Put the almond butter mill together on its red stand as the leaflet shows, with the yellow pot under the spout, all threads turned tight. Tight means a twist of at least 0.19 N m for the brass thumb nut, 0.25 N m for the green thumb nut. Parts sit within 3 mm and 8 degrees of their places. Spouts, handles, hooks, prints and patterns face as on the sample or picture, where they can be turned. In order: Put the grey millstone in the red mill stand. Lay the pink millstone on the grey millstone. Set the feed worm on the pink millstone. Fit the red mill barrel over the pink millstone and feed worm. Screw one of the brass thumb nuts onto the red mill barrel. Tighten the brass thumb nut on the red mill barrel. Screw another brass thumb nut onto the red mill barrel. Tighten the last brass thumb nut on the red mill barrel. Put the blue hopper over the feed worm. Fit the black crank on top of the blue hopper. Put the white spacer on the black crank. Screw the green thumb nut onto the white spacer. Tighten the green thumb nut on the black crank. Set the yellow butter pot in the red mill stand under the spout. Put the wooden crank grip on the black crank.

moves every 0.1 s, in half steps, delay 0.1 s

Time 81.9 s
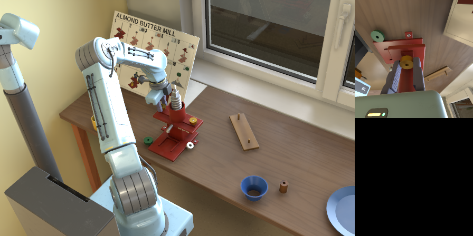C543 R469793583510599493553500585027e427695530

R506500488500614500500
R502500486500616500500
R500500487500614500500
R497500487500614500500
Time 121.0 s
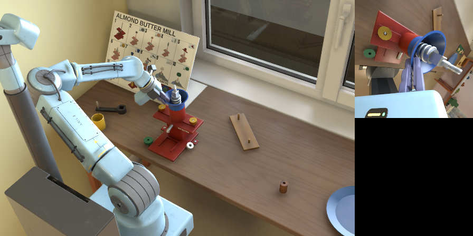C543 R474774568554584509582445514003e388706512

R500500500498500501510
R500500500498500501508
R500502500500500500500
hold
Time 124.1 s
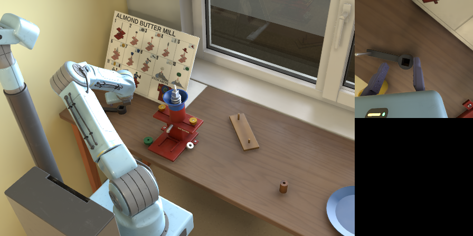C543 R427811612489587548597499524056e404715530

R496532501
R494524499
hold
R499504498
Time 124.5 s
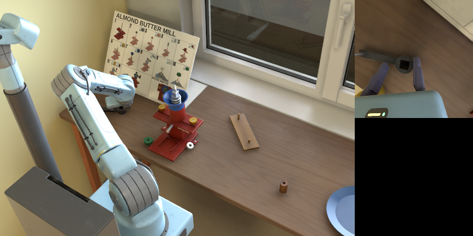C543 R426817612489587548597499524056e403719532

hold
R500500500498500501460
R500500500498500501460
R500500500500500500460
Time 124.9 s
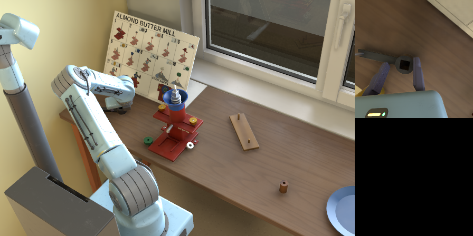C543 R426817612488587548597500524049e403720532

R500500500500500500460
R500500500500500500490
R500500500500500500490
R500500500500500500490
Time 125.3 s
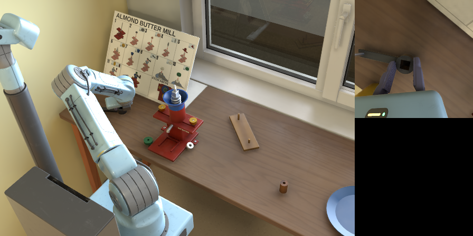C543 R426817612488587548597500524037e403719532

hold
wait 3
R502476499
R503452498501494502500
R517434492501474502500
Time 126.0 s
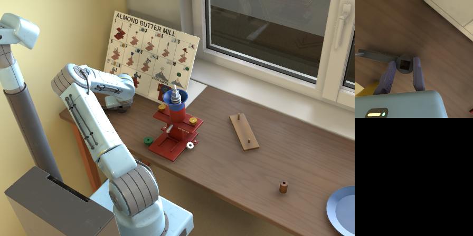C543 R426814612488587548597500524037e403718532

R533430484500452500500e557436501
R544428475500434500500
R546426471500426500500
R548426470498424501500
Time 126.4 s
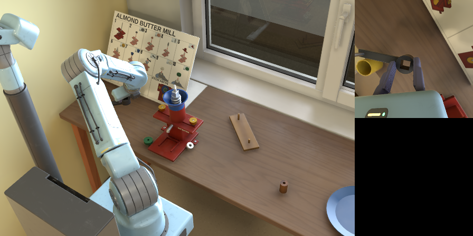C543 R433799608471587540580499559037e415704531

R546426468498422501500
R545426467500422500500
R546426464500424500500
R546424461499422498500
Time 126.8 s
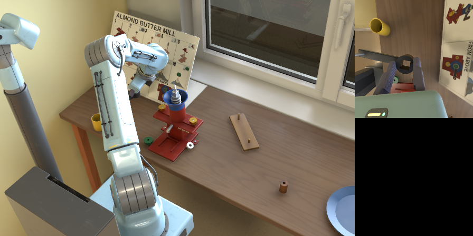C543 R443783601453587518535500594037e435693531

R547424460497422500500
R546426458498422501500e555482492
R549426456500422500500
R548426454500422500500
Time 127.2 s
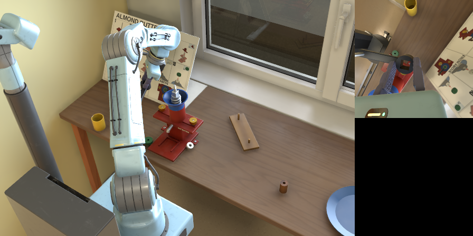C543 R453766592451587489478500597037e449687529

R548426454497422500500
R551430452497422500500
R553442451500424500500
R558464447500424500500
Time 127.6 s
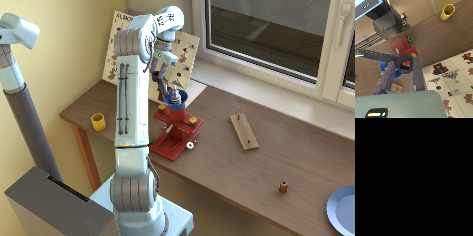C543 R463751581465586464428500569037e458683526

R560486447499426498500
R552504456499440498500
R540512466500454500500
R522510483500476500500
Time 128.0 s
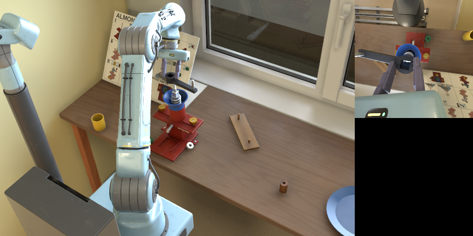C543 R475749571486587452404500527037e462679521

R508504494499492498500
hold
hold
R500520500
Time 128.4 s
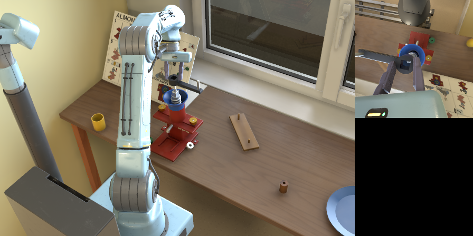C543 R477750570490586451402501520037e463678520

R500540500
R501544502
R500536500
R500526500
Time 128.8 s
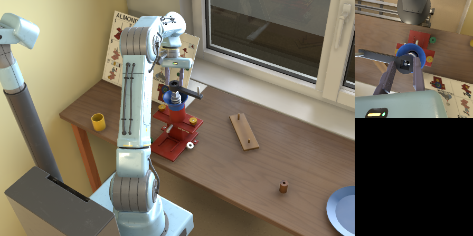C543 R477757570490586450402500520037e463680522

R498520501
R500518500e493508508
R500518500
R500518500
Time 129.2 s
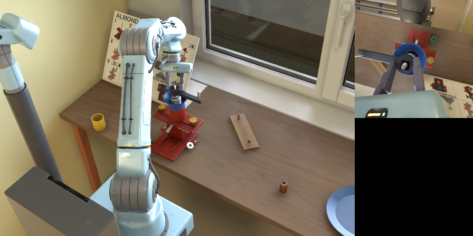C543 R477762570490586450402500521037e462681524

R500516500
R500510500
hold
hold
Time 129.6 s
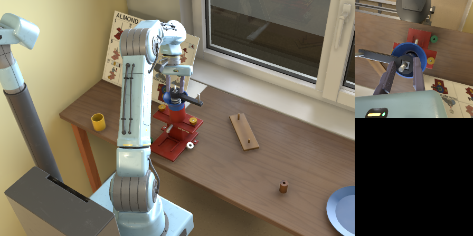C543 R477764570490586451402501521037e462683525

R500500500501500502512
hold
hold
hold
hold
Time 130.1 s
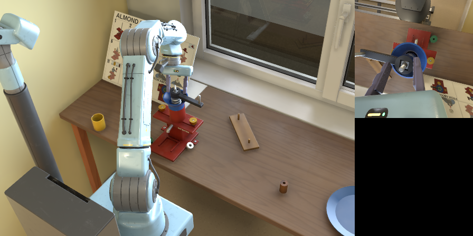C543 R477765570489587451402500521049e462682525

hold
R500482513
R505468529497506500500
R525482551492524503500
R550508567486544508500
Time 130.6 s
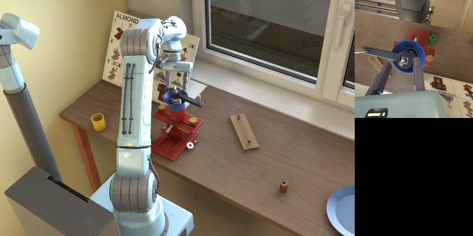C543 R477761573489586451402500522049e463684526

R565530566486554511500
R566544552487556513500
R563560524490548513500
R558576495491540512500
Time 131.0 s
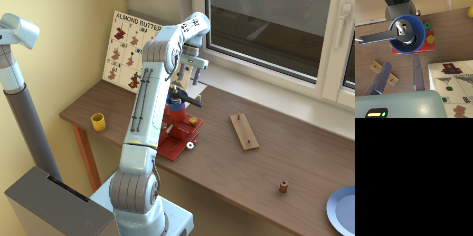C543 R489765586465580451417498555049e477704538

R551580475493536511500
R550578463495536509500
R551572452496538511500
R551566445496540511495e543510487
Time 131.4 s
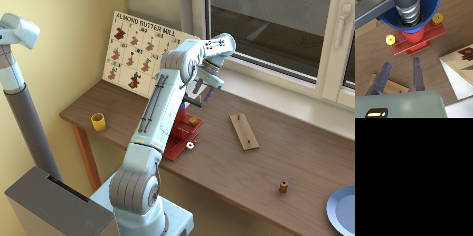C543 R501782582446574460436495577049e489713538

R552560444496540511500
R547556440497542512500
R538558435498550517500
R517560438499558518500
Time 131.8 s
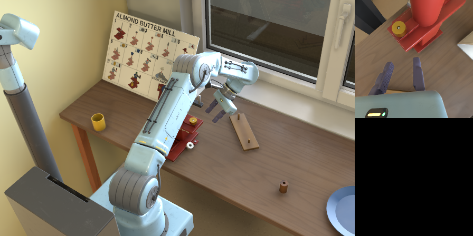C543 R511796569429567477463493593044e499715534

R480554452500560520500
R444542468503560520500e499492498
R424530484505554516500
R417520494506546513500
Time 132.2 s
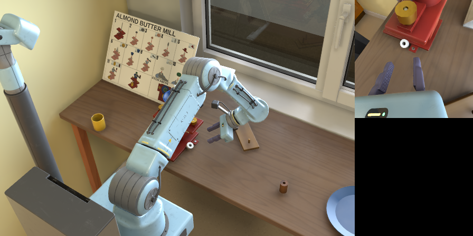C543 R508807558417555513508490599044e505714531

R433512499505532509500
R454508500502522506500
R476504501
R492500499501504502500
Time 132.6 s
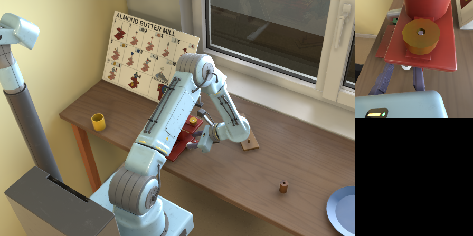C543 R493811558420548536535489593044e501712532

hold
hold
R500516500
R499532498
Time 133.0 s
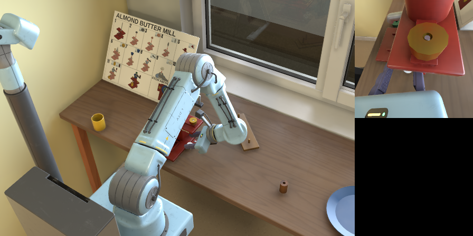C543 R492811558421548538537488592044e501711532

R498534497
R498522494
R499512496
hold
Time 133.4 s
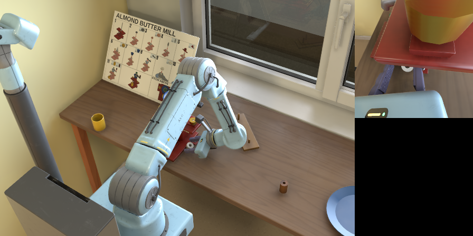C543 R492817557421548538537488592044e502717534

hold
R500500500500498500460
R500500500500498500460
R500500500500500500460
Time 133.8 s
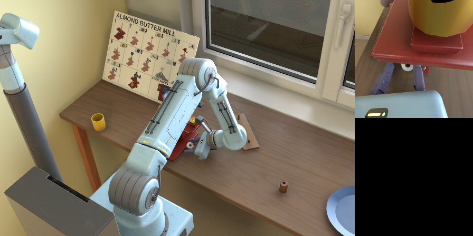C543 R492817557420548537536488592042e502717534

R500500500500500500469
hold
hold
hold
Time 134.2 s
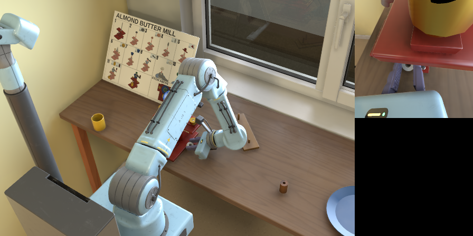C543 R492817557420548537536488593025e502717534

hold
R500476500
R507454502499500498500
R535452506498500497500
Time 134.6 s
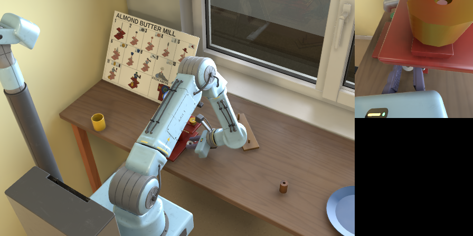C543 R492814557420548537536488592025e502715533

R564464510495500494500
R590470513494500492500e516494488
R596474516494500489500
R599478516494502489500
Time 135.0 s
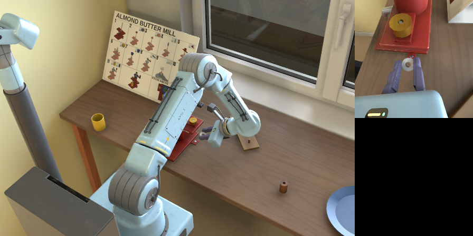C543 R507806559423553535535490593025e503710530

R598474514493502491500
R586460509488500484500
R568444505485500478500
R523424510488500481500
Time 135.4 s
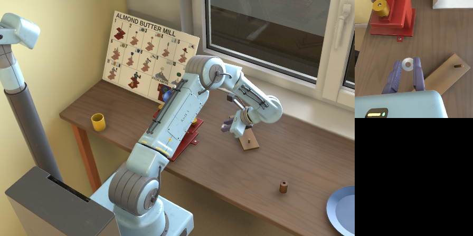C543 R527799561429564531535494594025e508710527

R482414516493500488500
R456412522497500492500
R450412527e438440493
R447414529e441448490
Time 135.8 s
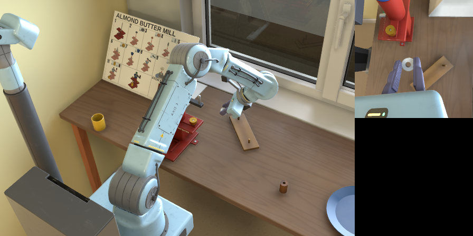C543 R523780565435571528535495594025e498697525

R445416528
R440422524499500498500
R432426523498500497500
R419438520495500494500
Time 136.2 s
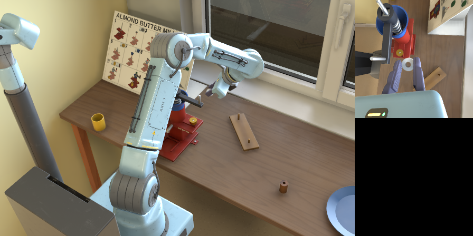C543 R511762571436572527535496594025e485685521

R412454514493500491500
R405470509491500489500
R407484502490498487500e415470483
R423496499490498487500
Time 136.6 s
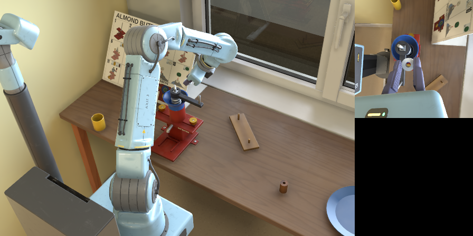C543 R491753574441578523534499594025e468675517

R446502499493500491500
R474502500
hold
R500500500
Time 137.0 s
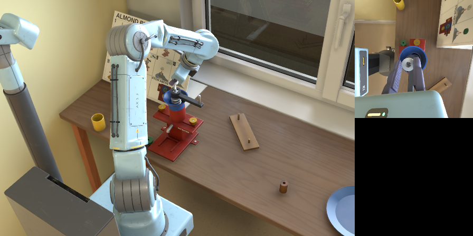C543 R481753574446582519534501594025e457672514

hold
R500502500
R502512499
R500520497
R499522498
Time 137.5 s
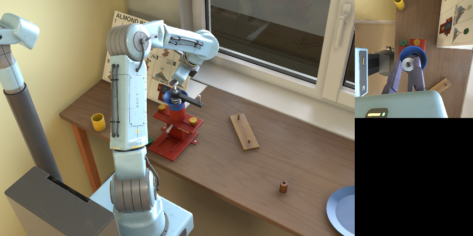C543 R481754574446582519534501594025e457672515

R500520500
R500518500
R500518500
R500518500
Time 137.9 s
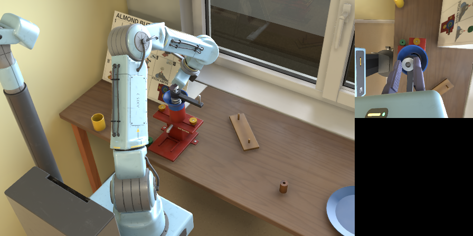C543 R481759573446582519534501594025e457674517

R500518500
R500512500
hold
hold
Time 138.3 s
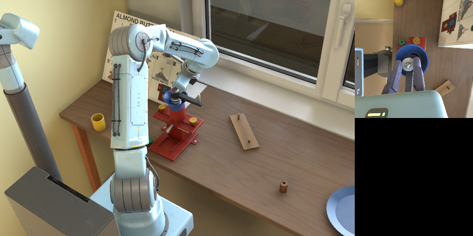C543 R481762573445582519534501594025e458675518

R500502500499500498512
hold
hold
hold
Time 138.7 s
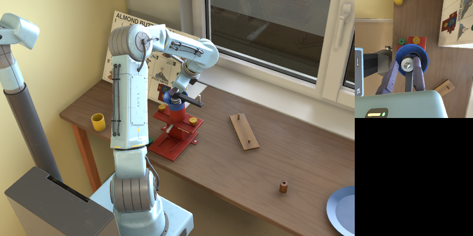C543 R481762574446582519534501594037e458676518

hold
hold
R512480499
R518458496
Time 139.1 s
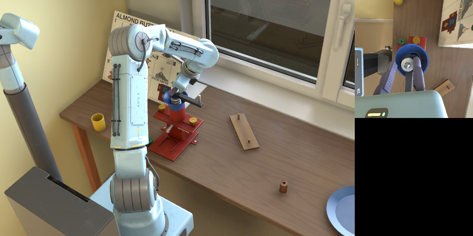C543 R482762574446582519534501594037e457676518

R487446490499506493500
R443448486496510485500
R414458481494512482500
R410476482492514483500e419468442
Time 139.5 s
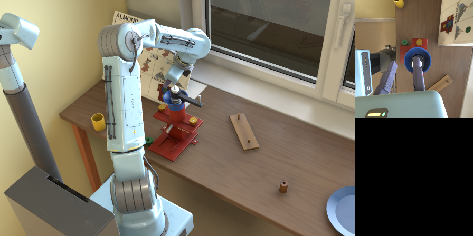C543 R475751571453586520539500592037e452669510

R407500482491514482500e416482452
R411524484490514480500
R440558489490516480500
R471588492489516483500
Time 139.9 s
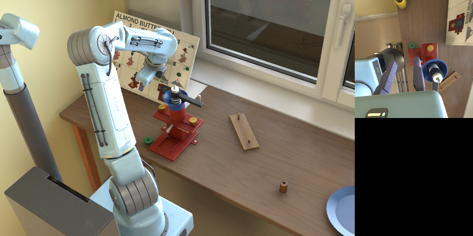C543 R456753568468593518549500587037e435664500

R493602498490514485500
R500606497490512485514
R502604496490512485500
R503604498488514484500e450572560
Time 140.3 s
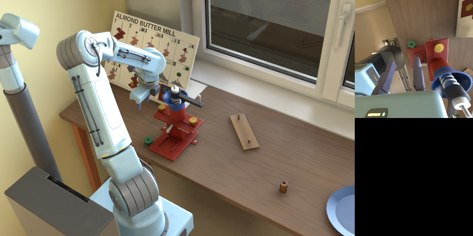C543 R454775567481597513558500582045e424673508

R504602499489514486500e452580558
R503606498489512486500
R505602496489512486500
R502596499489512486500
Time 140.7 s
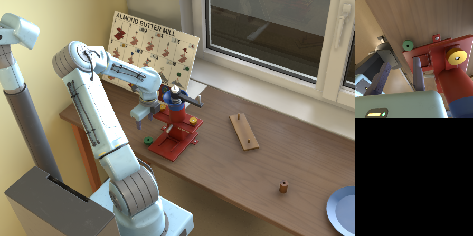C543 R455798566493600506566500576051e414690521

R502576499491510489500
R500552497495506494500
R502526499498504497500
hold
